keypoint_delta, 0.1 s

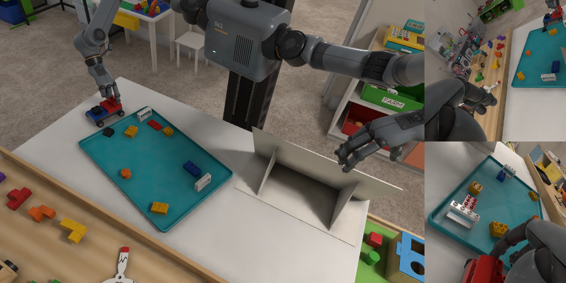R -351 765 943, -1 100 0, 62 1 -79, 38, tips 17 9 124, 27 82 125, 6 45 63, -14 43 56. L 371 446 405, 0 100 0, 100 0 4, 96, tips 17 13 122, 29 -106 123, 6 -107 125, -18 -107 121. Base. Camera 1607, 6 72 69, 100 -8 0

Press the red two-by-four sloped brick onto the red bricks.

R502503502510501487492500511t504527496i497474495m500500501r500500500 L500500500 B500500500
